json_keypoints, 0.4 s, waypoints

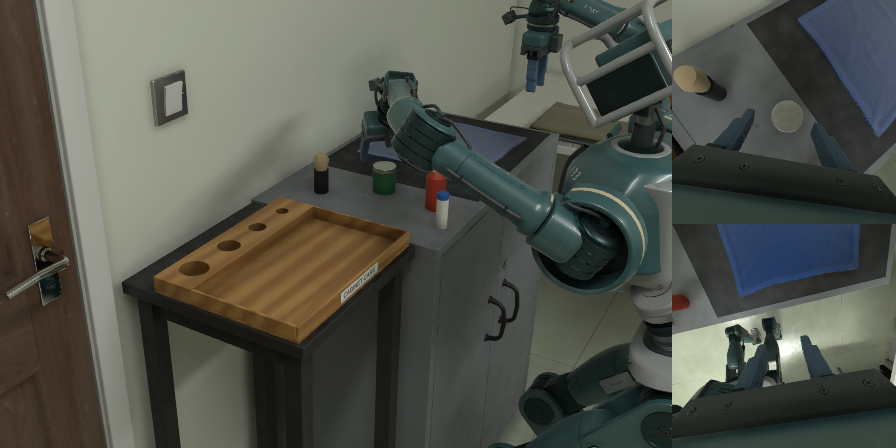R 327 -302 218, 0 0 -100, 0 -100 0, 46. L 556 -27 95, 33 -37 -87, -74 -67 0, 79. Base. Camera -221 1447 767, 46 -76 -45, -85 -52 0
{"right": {"points": [326.9, -302.8, 338.3, 326.9, -269.5, 218.4, 327.0, -335.4, 218.2]}, "left": {"points": [516.2, 17.3, 199.5, 519.2, -60.0, 95.3, 592.3, 6.8, 94.8]}, "base": [0.0, 0.0, 0.000]}

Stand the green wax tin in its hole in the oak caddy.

{"right": {"points": [326.9, -302.7, 338.3, 327.0, -269.5, 218.3, 326.9, -335.4, 218.2]}, "left": {"points": [522.7, -3.1, 150.8, 526.0, -79.6, 45.9, 599.0, -12.7, 46.1]}, "base": [0.0, -0.1, 0.000]}
